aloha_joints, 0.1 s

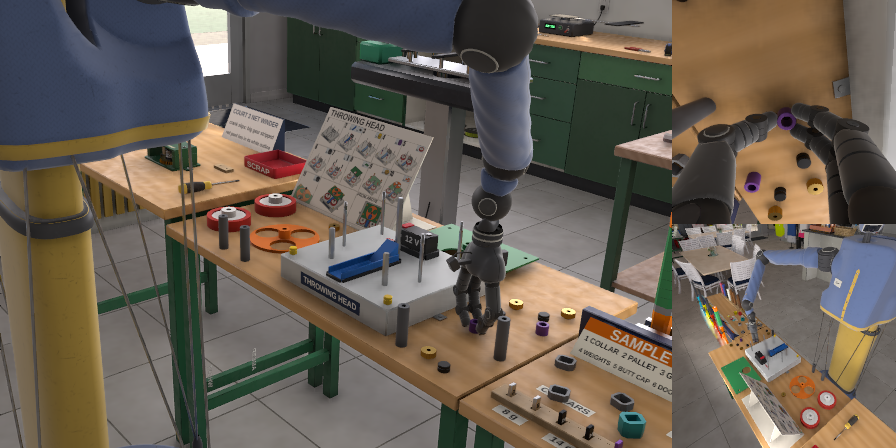R joints 81 68 -123 103 -49 -11 47, 572 -540 787, 1 2 -100, 27 96 2, 16, tips 0 -19 176, 15 19 178, -15 19 178. Torso joints 872. Base. Camera -515 -1518 1548, 55 75 -36, 81 -58 3
[1.417, 1.185, -2.140, 1.789, -0.863, -0.190, 0.817, 0.10, 0.000, -0.019, 0.176, 0.015, 0.019, 0.178, -0.015, 0.019, 0.178, 0.872, 0.000, 0.000, 0.000]

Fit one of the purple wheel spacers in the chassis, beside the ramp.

[1.388, 1.189, -2.100, 1.789, -0.884, -0.207, 0.816, 0.00, 0.000, -0.012, 0.173, 0.015, 0.012, 0.176, -0.015, 0.014, 0.176, 0.871, 0.000, 0.000, 0.000]
